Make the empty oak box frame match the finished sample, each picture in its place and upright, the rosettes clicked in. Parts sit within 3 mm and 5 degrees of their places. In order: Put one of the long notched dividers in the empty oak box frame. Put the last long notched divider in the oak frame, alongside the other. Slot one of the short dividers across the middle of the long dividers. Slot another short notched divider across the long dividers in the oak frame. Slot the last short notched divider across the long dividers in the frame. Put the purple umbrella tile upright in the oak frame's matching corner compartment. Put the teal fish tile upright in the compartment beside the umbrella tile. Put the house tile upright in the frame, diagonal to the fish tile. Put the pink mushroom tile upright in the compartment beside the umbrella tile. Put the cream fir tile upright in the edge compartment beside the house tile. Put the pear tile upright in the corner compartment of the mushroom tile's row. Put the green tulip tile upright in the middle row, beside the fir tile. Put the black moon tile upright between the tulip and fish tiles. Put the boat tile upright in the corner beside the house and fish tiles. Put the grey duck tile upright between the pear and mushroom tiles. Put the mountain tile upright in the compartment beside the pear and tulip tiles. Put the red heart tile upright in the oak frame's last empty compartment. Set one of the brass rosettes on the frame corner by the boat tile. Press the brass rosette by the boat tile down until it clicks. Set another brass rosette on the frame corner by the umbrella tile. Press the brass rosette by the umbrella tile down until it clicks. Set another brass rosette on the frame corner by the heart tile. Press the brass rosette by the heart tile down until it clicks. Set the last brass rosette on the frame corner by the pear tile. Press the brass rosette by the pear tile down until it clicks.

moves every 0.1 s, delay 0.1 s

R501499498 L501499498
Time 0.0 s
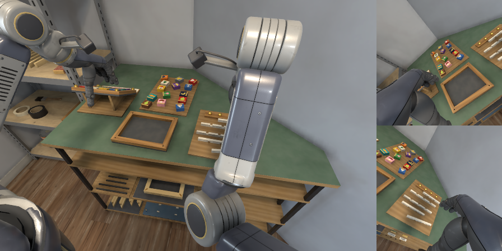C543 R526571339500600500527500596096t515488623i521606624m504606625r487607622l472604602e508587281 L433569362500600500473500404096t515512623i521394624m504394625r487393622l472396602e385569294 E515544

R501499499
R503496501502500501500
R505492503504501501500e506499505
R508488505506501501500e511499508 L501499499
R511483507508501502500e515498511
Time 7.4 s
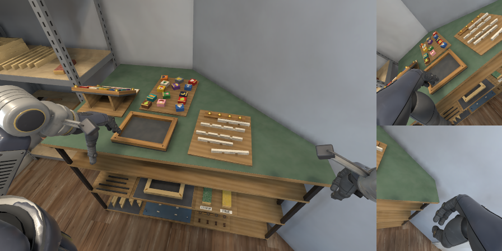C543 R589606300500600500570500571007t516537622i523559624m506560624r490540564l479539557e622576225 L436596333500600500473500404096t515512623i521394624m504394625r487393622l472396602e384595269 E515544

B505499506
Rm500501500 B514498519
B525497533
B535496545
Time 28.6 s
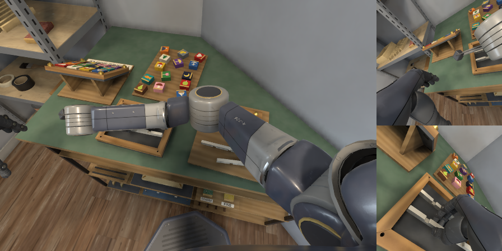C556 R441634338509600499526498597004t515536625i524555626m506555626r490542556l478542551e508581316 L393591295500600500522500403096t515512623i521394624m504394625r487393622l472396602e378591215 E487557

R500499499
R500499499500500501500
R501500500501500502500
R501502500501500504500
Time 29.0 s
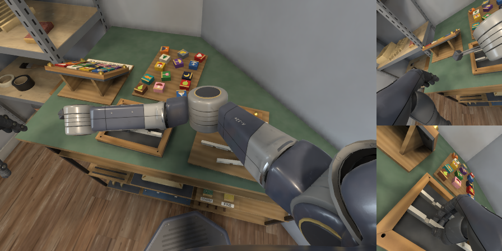C556 R441634338509600499526498597004t514536625i524555626m506555626r490542556l478542551e508581315 L393591295500600500522500403096t515512623i521394624m504394625r487393622l472396602e378591215 E487557

R501502499501500504500e506501503
R502501499501500504500e506500503
R502501499501500504500
R502501499501500503500
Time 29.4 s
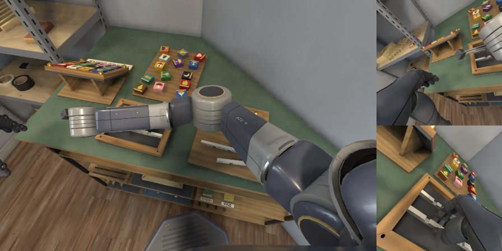C556 R441635338503600501526498596004t514536625i524555626m506555626r490542556l478542551e510581316 L393591295500600500522500403096t515512623i521394624m504394625r487393622l472396602e378591215 E487557

hold
hold
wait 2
Rt502517494i498491497m500491496
Rt500506499i499497499m500497499
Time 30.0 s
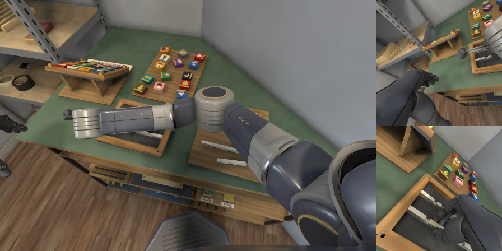C556 R441636338501600502526498596004t514536625i524555626m506555626r490542556l478542551e512582317 L393592295500600500522500403096t515512623i521394624m504394625r487393622l472396602e378591215 E487557

Rt500499500i500501500m500501500
Rt500498500i500502500m499502500
Rt500497500i500503500m500503500
Rt500496500i500504500m500504500
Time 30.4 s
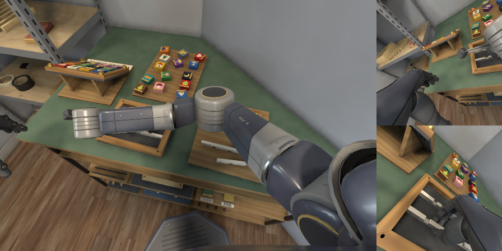C556 R441636338501600502526498596009t514533625i523557626m505557626r490542556l478542551e512582317 L393591295500600500522500403096t515512623i521394624m504394625r487393622l472396602e378591215 E487557

Rt501495499i500506499m500506499r500500503l500499504
Rt501495499m500505499r500499504l500499503
Rt501498499i500503500r500498507l501498506
Rt500501500m501501500r500499504l500500503
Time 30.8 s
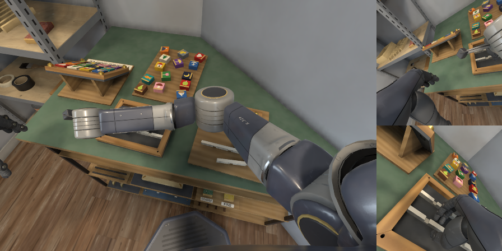C556 R441636338501600502526498596020t515528624i523563625m506563625r490542559l478540554e512582317 L393591295500600500522500403096t515512623i521394624m504394625r487393622l472396602e378591215 E487557

Rr500500503l500500503
Rr500500502l500500502
Rt500501500r500500502
Rr500500502
R501498499r500500502l501500501
R501493499
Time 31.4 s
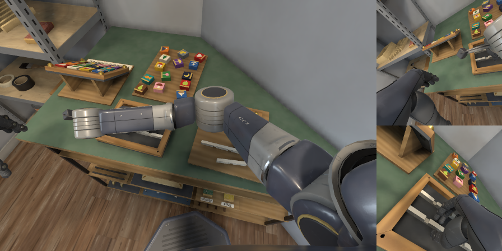C556 R441636338501600502526498596019t515530624i523563626m507564625r490541565l478540558e512582317 L393591295500600500522500403096t515512623i521394624m504394625r487393622l472396602e378591215 E487557

R501489499r500499501
R501488500l500499501
R501488500
hold
